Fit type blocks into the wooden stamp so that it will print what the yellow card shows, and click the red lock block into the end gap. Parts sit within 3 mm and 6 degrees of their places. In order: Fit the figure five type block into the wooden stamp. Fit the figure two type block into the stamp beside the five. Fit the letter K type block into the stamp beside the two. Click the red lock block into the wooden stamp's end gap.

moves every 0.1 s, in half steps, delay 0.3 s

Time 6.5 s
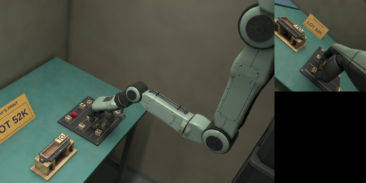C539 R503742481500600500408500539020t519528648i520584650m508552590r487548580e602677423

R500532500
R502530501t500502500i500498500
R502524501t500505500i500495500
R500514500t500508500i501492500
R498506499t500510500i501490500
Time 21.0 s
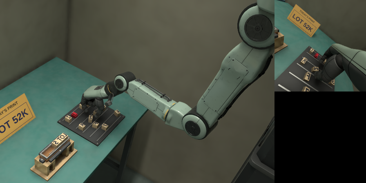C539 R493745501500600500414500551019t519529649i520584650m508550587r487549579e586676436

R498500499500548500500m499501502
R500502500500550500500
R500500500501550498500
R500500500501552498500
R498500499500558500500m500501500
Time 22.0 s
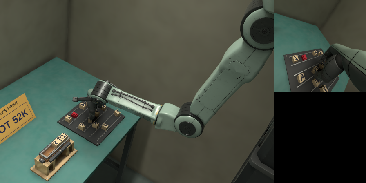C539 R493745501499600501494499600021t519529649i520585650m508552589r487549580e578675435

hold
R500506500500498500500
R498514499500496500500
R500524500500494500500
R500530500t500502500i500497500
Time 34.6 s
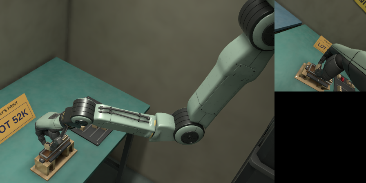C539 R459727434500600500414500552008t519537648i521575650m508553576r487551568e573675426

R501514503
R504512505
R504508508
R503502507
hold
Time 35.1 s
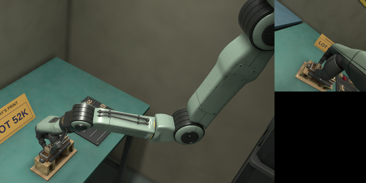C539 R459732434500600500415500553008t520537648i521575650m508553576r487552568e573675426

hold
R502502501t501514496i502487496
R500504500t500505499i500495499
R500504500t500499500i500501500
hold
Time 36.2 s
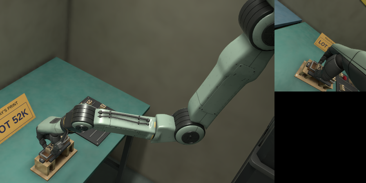C539 R460733435500600500415500553011t521534649i521576650m508553576r487552568e574675426

R505458532500498500500m500498509r500499507
R512456563t500501500i500499500m500500507r500499505
R517476588500498500500r500498505
R521500602500498500500m500500503
R521516607500498500500m499500502
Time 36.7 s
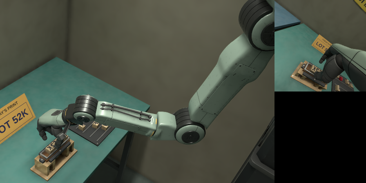C539 R461724442500600500414500552022t520527649i520585650m508551586r487550577e575675428

R521526607500498500500t500501500i500498500r500500501
R520532604500498500500t500502500
R521536602502498501500t500508499i501492499m500501499r500500499
R520538601502498501500t499502500i500498500m500501501r500499500
R520538601502498501500t500505499i501494499m500501500r500500499
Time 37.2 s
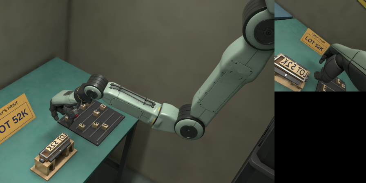C539 R466728468500600499413500550021t520528649i520584650m508552589r487548579e577675432

R518536596503498499500t500498500i500502500m500500501r500500501
R517534588503498499500
R512526565t500497501
R509516542
R505508518
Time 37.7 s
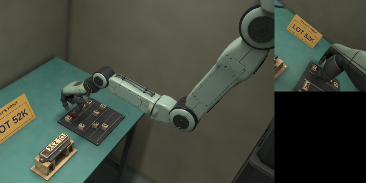C539 R472738496500600500412500548015t520533648i521580650m508553589r487548579e574674440

hold
R500500500500498500500
R500500500
hold
hold
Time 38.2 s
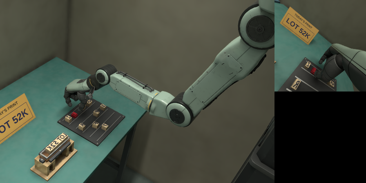C539 R474742504500600500412500547018t519530649i520582650m508552589r487548580e572673445

R500504500
R500510500
R500520500
R500528500
R500530500
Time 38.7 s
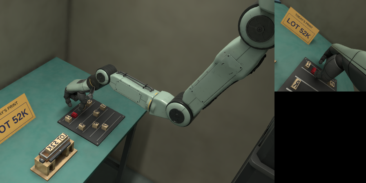C539 R474742504500600500412500547018t519530649i520582650m508552589r487548580e572673445

R500528500t500503500
R501522498t500507500i500496501
R501514498t500510500i500493501
R500506500t500511500i501490500
R500502500t500505500i501493500
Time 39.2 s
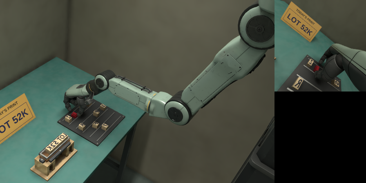C539 R473750504500600500412500547017t520531649i520582650m508552589r487548580e571672446

Rt500500499i500497499
Rt501506497i501492497m500500499r500500499
Rt501513495i502486495m500500496r500500496
Rt502518495i503483495
Rm500500496r500500496
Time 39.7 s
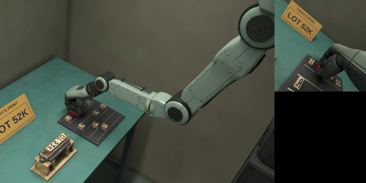C539 R473751504500600500412500547006t519538649i521575651m508552589r487548580e570672446

Rm500500496r500500497
R500496500m500500496r500500497
R500474500m500500496r500500497
R499448494m500500496r500501497
R494430470
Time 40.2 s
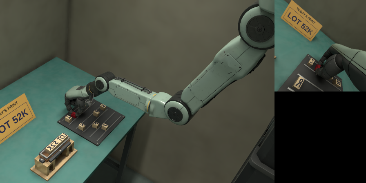C539 R474751504500600500412500547004t519540648i522574650m508553584r487548574e570672446

R487424439500502500500m500500497r500501497
R481436413m500500497r500501497
R475454395
R475464388498502499500t503516495m500501498r500501498
R475468388
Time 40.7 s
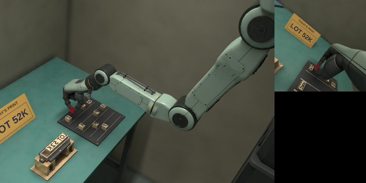C539 R472735495500600500412499547004t519540648i522574650m508553578r487550570e574674441

R475472388498502499500
R474474387
R474480387500502500500
R474486387
R476496391497502501500
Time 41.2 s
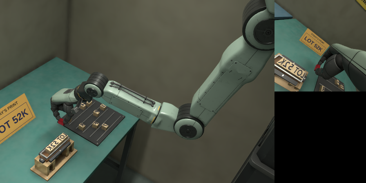C539 R464725461500600500413500549004t520540648i522574650m508554576r487551568e576675432

R478504399497502501500
R484510422
R490510450498500499500
R495506478
hold
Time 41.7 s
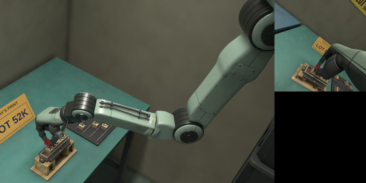C539 R458724433500600501414499551004t520540648i522574650m508554576r487551568e572674426

hold
hold
R500504500
R499508502500502500500
R499514504
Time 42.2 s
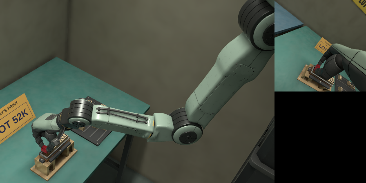C539 R457725430500600500414500551004t520540648i522574650m508554576r487551568e571674425

R501518506
R504520505
R503516502
R502514501
R500514500
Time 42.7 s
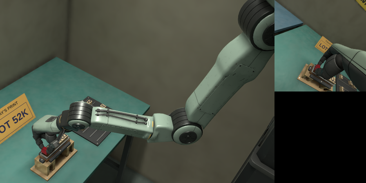C539 R457728431500600500415500552004t520540648i522574650m508554576r487551568e571674425

R500510500
R498506499
hold
hold
hold
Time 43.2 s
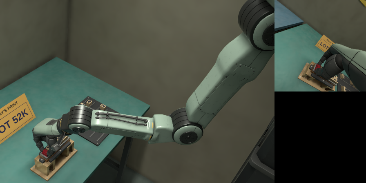C539 R458732431500600500415500552004t520540648i522574650m508554576r487551568e572674425

R502510501
R502522501
R502528501
R502534501t501516495r500501500
R502540501
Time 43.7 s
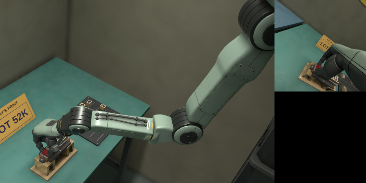C539 R458733431500600500415500552005t520540649i522573650m508554576r487551568e572674425

R502544501
Rt501514497i501490497
R504540501t501509498i501495498m500500502r500499501
R504528501t501508499i501496499m500499504r500499503
R504514501m500499505r500498504
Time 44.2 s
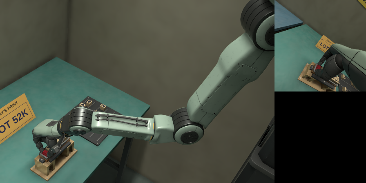C539 R457733431498600500415498552006t519537649i521571650m508554576r487552568e571674425

R504502501
R503494499m500500503r500499503
R502494501t501508498i501493498
Rt500509497i501490497m500500501r500500501
Rt500510497i501489497m500500499r500501499
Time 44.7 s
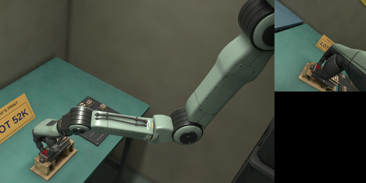C539 R458732431500600500415500552005t520539649i522573650m508553581r487549572e572674425

Rt500511497i501488497
R500500500t500509498i501491498
R500502500t500503499i500497499r500499500
R500504500t501500500i500501500m500500501r500499501
Rt500499500
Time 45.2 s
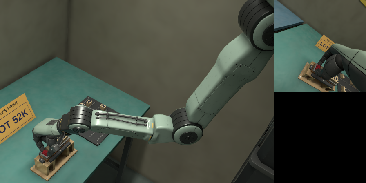C539 R458732431500600500415500552005t520539649i521573650m508553581r487550572e572674425

R502498501i500501500
Rt500499500i500502500
R500496500t500497500i500504500
R500486500t500493499i499507499m500500502r500500502
R500472500t500491500i499509500m500500503r500499504
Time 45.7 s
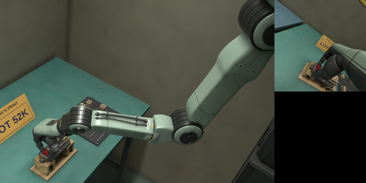C539 R458732431500600500415500552008t520537649i521575650m508553582r487549573e572674425

R507450500t500492500i499508500r500499505
R517434499i499505500m500500503r500499504
R532432495m500500503r500500503
R544440495
R538458496m500500503
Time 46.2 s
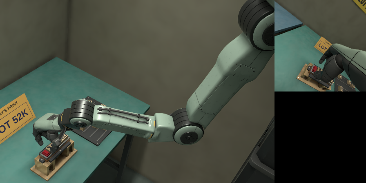C539 R459724431500600500415500552022t519528649i520585650m508553585r487548577e572674425

R524474497
R511490498
R503498499
hold
hold
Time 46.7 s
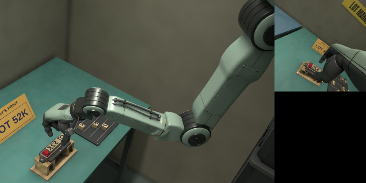C539 R467711430500600500415500552024t519526649i520586650m508552589r487548579e579676426

hold
hold
hold
hold
hold
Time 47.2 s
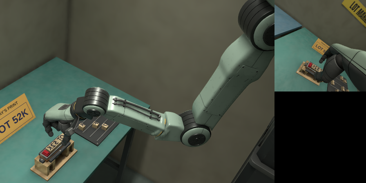C539 R468711430500600500415500552024t519526649i520586650m508552589r487548579e579676426

hold
hold
hold
hold
hold
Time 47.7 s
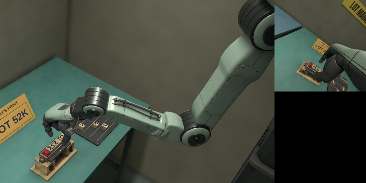C539 R468711430500600500415500552024t519526649i520586650m508552589r487548579e579676426

done
